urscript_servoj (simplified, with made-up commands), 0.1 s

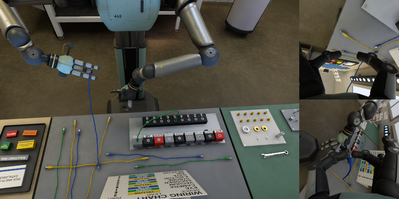R joints 78 90 -87 129 -40 41 97, 371 -192 406, -3 87 -48, 70 36 62, 6, tips 0 -12 129, 23 79 145, 0 12 130, -23 78 145. L joints 68 25 -105 113 -39 -35 2, 400 -74 144, 20 -46 -86, 91 41 0, 32, tips 0 25 129, 23 -102 129, 0 -24 130, -23 -102 129. Torso joints 849. Base. Camera 979 -16 1049, -55 10 -83, 10 99 5
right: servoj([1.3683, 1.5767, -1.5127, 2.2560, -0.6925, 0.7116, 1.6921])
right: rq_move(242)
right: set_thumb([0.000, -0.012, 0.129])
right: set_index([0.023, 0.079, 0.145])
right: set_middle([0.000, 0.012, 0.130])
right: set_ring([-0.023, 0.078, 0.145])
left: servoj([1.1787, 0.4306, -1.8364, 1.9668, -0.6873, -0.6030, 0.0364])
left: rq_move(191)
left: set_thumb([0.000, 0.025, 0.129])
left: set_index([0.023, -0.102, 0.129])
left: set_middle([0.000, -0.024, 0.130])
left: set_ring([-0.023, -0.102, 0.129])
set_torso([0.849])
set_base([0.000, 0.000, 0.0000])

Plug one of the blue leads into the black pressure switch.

right: servoj([1.3708, 1.6584, -1.5136, 2.2965, -0.5681, 0.7737, 1.8302])
right: rq_move(255)
right: set_thumb([0.000, 0.005, 0.117])
right: set_index([0.023, 0.078, 0.145])
right: set_middle([0.000, -0.014, 0.109])
left: servoj([1.1942, 0.3456, -1.7960, 1.8345, -0.7290, -0.5639, 0.0929])
left: rq_move(190)
left: set_thumb([0.000, 0.026, 0.129])
set_base([0.000, 0.000, 0.0001])
